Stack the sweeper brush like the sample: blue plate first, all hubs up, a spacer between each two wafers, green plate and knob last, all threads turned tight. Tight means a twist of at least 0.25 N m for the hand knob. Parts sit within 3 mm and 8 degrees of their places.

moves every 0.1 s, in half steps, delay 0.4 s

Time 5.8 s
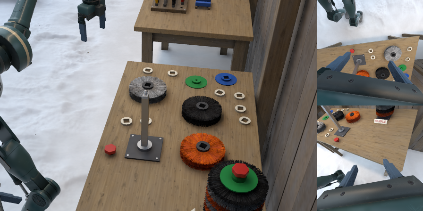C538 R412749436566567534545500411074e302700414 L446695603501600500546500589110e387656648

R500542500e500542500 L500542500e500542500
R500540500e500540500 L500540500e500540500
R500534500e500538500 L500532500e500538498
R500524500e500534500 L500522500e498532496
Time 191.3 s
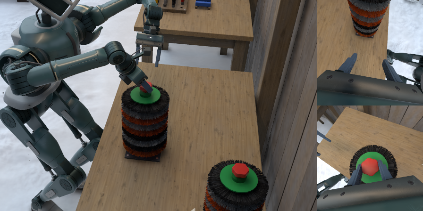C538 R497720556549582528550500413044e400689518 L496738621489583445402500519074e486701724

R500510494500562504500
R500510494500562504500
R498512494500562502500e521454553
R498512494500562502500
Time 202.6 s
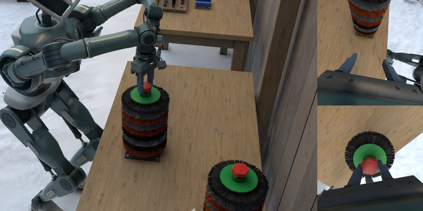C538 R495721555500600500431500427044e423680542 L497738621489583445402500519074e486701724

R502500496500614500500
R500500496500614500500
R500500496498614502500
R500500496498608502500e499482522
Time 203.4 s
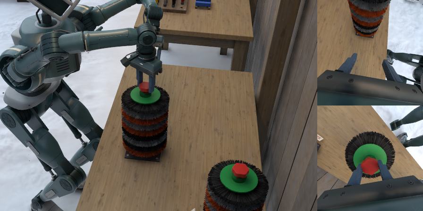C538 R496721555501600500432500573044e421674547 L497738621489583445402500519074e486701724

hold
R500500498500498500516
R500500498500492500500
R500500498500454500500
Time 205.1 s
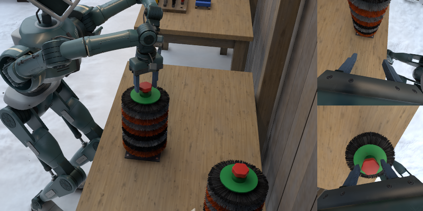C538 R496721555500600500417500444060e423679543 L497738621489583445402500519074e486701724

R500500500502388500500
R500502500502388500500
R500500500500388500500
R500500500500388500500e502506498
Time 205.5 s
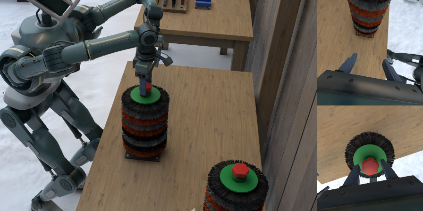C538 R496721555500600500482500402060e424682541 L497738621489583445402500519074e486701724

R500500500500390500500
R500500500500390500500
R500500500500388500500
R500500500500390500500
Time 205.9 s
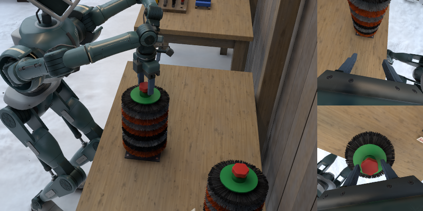C538 R496721555500600500559500419060e425685539 L497738621489583445402500519074e486701724

R500500500500390500500
R500500500500390500500
R500500500500388500500
R500500500502394500460e502504498
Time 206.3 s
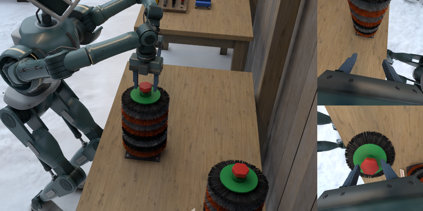C538 R496721555500600500599500487060e426687538 L497738621489583445402500519074e486701724

R500500500500434500460
R500500500500482500460
R500500500500540500460
R500500500500584500490
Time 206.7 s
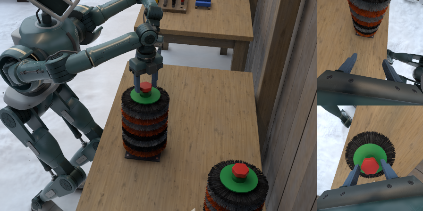C538 R496721555500600500579500562060e427690537 L497738621489583445402500519074e486701724

R500500500500606500490
R500502500500612500490
R500502500500612500500
R500502500500612500500
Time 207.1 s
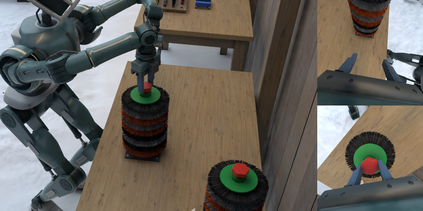C538 R496721555500600500567500574044e427689537 L497738621489583445402500519074e486701724

R500502500500612500500e494484506
R502502500500612500500
R502502500500612500500
R502502500500612500500
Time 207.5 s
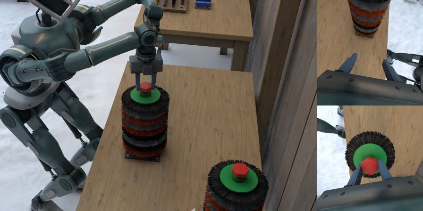C538 R496721555500600500600500506044e426688538 L497738621489583445402500519074e486701724

R502502500500612500500
R502502500500612500500
R502502500500612500500
R502502500500612500500e497484510
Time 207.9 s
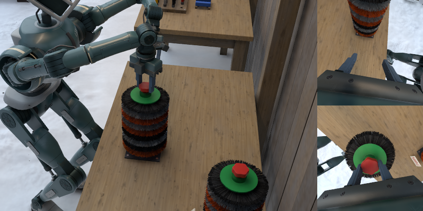C538 R496721555500600500574500432044e425685539 L496738621489583445402500519074e486701724

R502502498500612500500
R502502498500612500500
R502502498500612500500
R502502498500612500500
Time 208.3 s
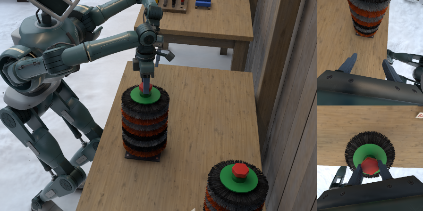C538 R495721555500600500502500400044e424683540 L497738621489583445402500519074e486701724

R502502498500612500500e497484512
R502502498500612500500
R502502498500610500500
R502502496500612500500
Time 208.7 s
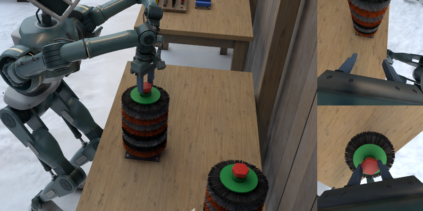C538 R496721555500600500429500429044e423680542 L497738621489583445402500519074e486701724

R502502496500612500500
R500502496500610502500e497482518
R500502496498610502500
R500502496498604502500
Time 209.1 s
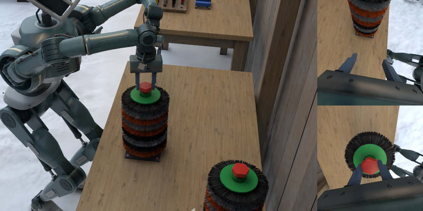C538 R496721555500600500400500502044e422677544 L497738621489583445402500519074e486701724

R500502498500568502500
hold
hold
hold
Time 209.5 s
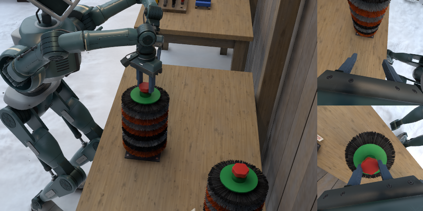C538 R496721555501600500432500573044e421673547 L497738621489583445402500519074e486701724

R500502498500500500516
R500502498500492500500
R500502498500454500500
R500500500500414502500
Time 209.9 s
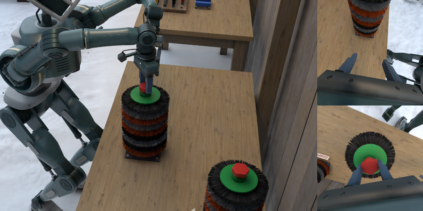C538 R496721555500600500457500590044e421672549 L497738621489583445402500519074e486701724

R500500500500392502500
R500500500502388500500
R500498500502388500500
R500500502500388500500
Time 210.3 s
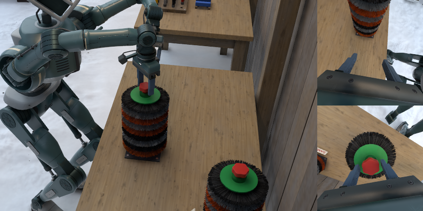C538 R496722555500600500439500579060e421673548 L497738621489583445402500519074e486701724

R500500502500388500500e499512490
R500500500500388500500
R500500500500388500500
R500500500502390500500
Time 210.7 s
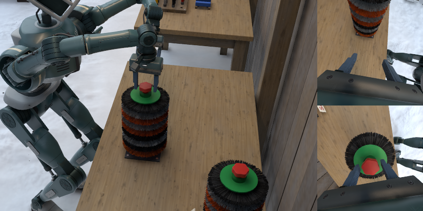C538 R496721555500600500401500511060e422677545 L497738621489583445402500519074e486701724

R500500500502390500500
R500500500500388500500e502510494
R500500500500388498500
R500500500500388500500
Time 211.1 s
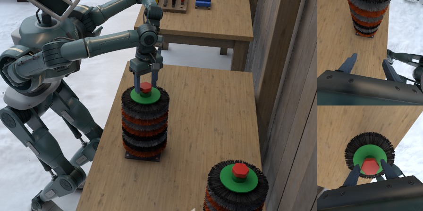C538 R496722555500600500423500436060e423680542 L497738621489583445402500519074e486701724

R500500498500388500500
R500500500500390500500
R500500500502390500500
R500502500502388500500e504508496
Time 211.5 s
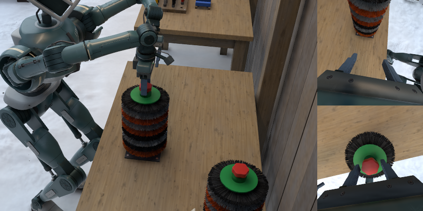C538 R496721555500600500493500400060e424682541 L497738621489583445402500519074e486701724

R500500500500388500500
R500500502500386500500
R500500500500388500500
R500500498500388500500
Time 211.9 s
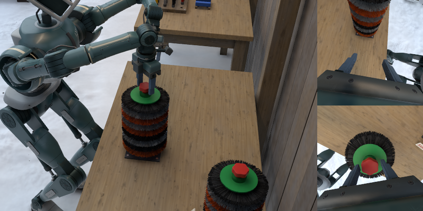C538 R496721555500600500567500426060e425685539 L497738621489583445402500519074e486701724

R500500500500388500500
R500502502500388500500
R500500500500388500500e502506498
R500500500500396500460
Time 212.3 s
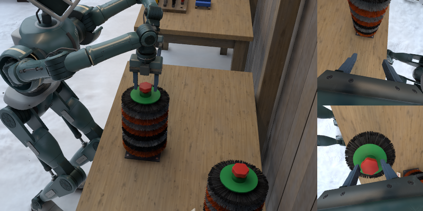C538 R496721555500600500600500497060e426687538 L497738621489583445402500519074e486701724

R500500500500432500460
R500500500500480500460
R500500500500540500460
R500500500500586500490
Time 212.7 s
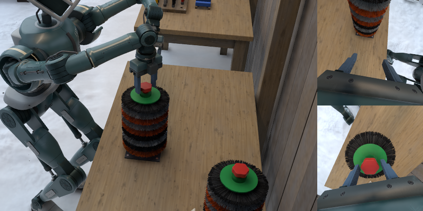C538 R496721555500600500571500570060e427690537 L497738621489583445402500519074e486701724

R500500500500608500490
R500500500500612500490e494486504
R500500500500612500500
R500500500500612500500
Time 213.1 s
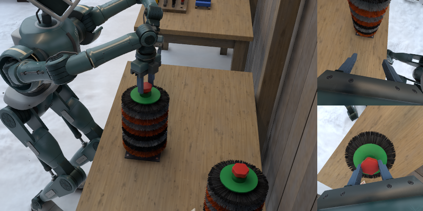C538 R496722555500600500572500570044e427690537 L497738621489583445402500519074e486701724

R500500500500612500500
R502500500500612500500
R502500500500612500500
R502500500500612500500e494484508
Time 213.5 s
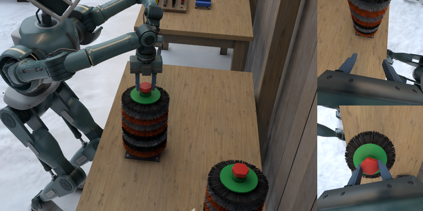C538 R496722555500600500600500497044e426688538 L497738621489583445402500519074e486701724

R502500500500612500500
R502500500500614500500
R502500500500614500500
R502500500500612500500
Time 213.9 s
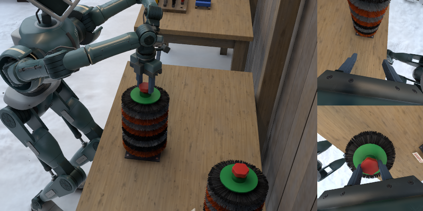C538 R495722555500600500567500426044e425686538 L497738621489583445402500519074e486701724

R502500498500612500500
R502500498500612500500e497482512
R502500498500614500500
R502500498500612500500
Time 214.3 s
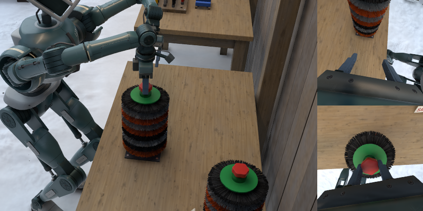C538 R495722555500600500493500400044e424683540 L497738621489583445402500519074e486701724

R502500498500612500500
R502500498500612500500
R502500498500614500500
R502500496500612502500
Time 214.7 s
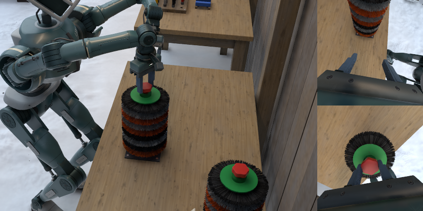C538 R496722555500600500423500436044e423680542 L497738621489583445402500519074e486701724

R502500496500612502500e497480518
R500500496498612502500
R500500496498612502500
R500500496500606502500
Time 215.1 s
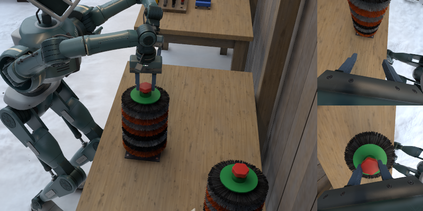C538 R496722555500600500401500512044e422678544 L497738621489583445402500519074e486701724

R500500496500566502500
R500500498500526502500
hold
hold
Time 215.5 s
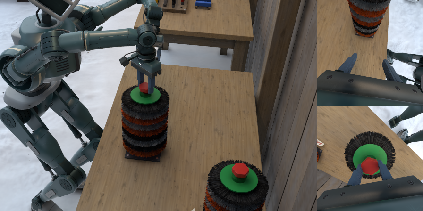C538 R496722555501600500439500580044e421674547 L497738621489583445402500519074e486701724

R500500498500498502516
R500500498500492502500
R500500500500456500500
R498500500500418500500
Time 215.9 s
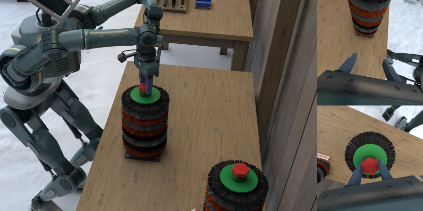C538 R496722555501600500457500590044e421673548 L497738621489583445402500519074e486701724

R498500498500398500500
R500500500500394500500
R500500500500394500500
R500500500500396500500
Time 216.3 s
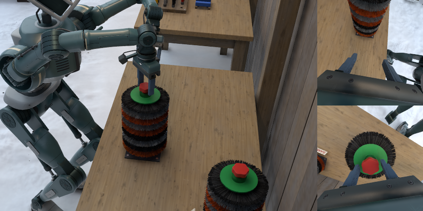C538 R496722555500600500439500580060e421673548 L497738621489583445402500519074e486701724

R500500500500396500500e504512492
R500500502500394500500
R500500500500394500500
R500500500500394500500
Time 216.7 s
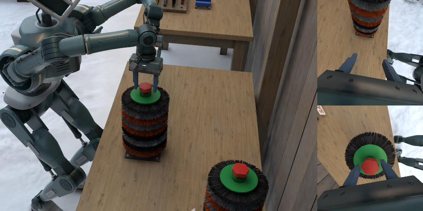C538 R496722555500600500401500516060e422676544 L497738621489583445402500519074e486701724

R500502500500396500500
R500500500500396500500
R500500500500396502500e504508498
R500500500500394500500
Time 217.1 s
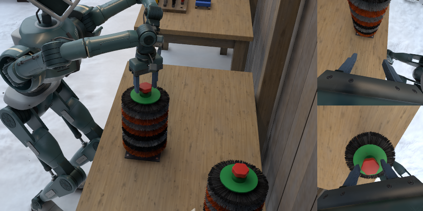C538 R496722555500600500417500444060e423679542 L497738621489583445402500519074e486701724

R500500502500394500500
R500500500502396500500
R500500500500394500500
R500500500500396500500
